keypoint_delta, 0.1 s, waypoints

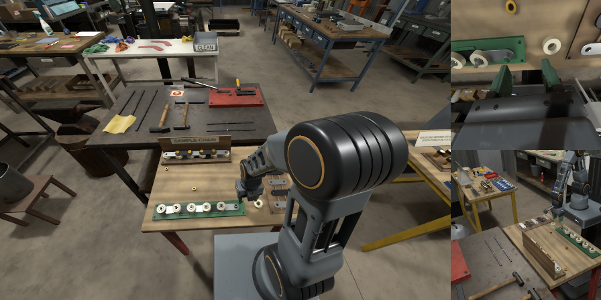R 89 630 301, 0 100 -5, 99 1 16, 54. Base. Camera 724, 0 75 66, 100 0 0

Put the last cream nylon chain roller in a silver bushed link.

R545508506506501493505499500 B500500500
